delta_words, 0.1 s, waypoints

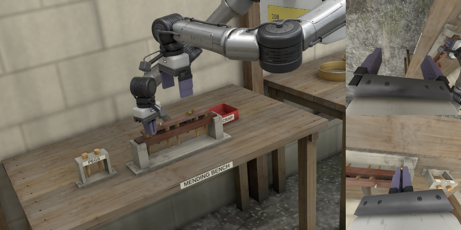R -169 677 1457, 0 100 0, -69 0 -72, 3. L -42 425 1187, 0 100 0, -50 0 87, 94. Base. Camera 862, -5 39 92, 99 13 0

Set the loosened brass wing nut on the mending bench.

R left 15 down 31 near 40 cw 29 close 3 L up 1
